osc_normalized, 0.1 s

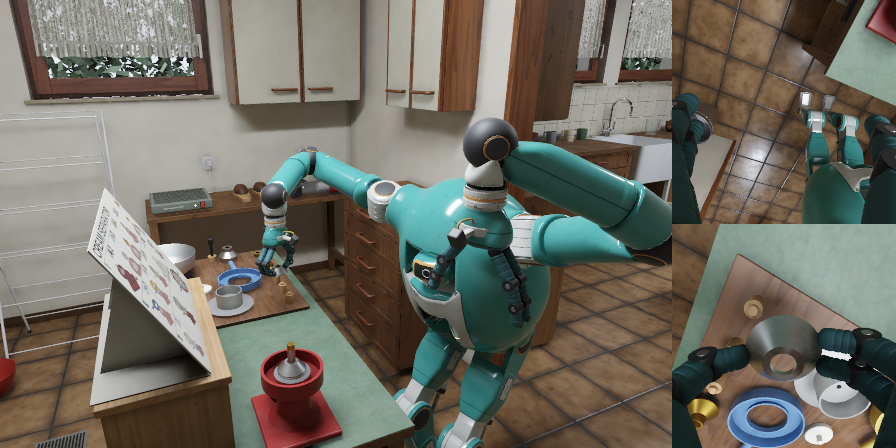R 385 -372 128, 0 1 -100, 95 32 1, 47, tips 0 -33 131, 12 31 131, -12 31 131. L 440 337 356, 0 -1 -100, 9 -100 1, 126, tips 0 75 145, 12 -74 147, -12 -74 147. Base. Camera 983 697 685, -58 -75 -32, -79 61 -1

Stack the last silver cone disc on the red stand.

[0.072, 0.144, 0.055, -0.004, 0.001, -0.063, 0.49, 0.000, 0.000, 0.000, 0.000, 0.000, 0.000, 0.000, 0.000, 0.000, 0.000, 0.000, 0.000, 0.000, 0.000, 0.000, -1.00, 0.000, 0.000, 0.000, 0.000, 0.000, 0.000, 0.000, 0.000, 0.000, 0.000, 0.000, 0.000]
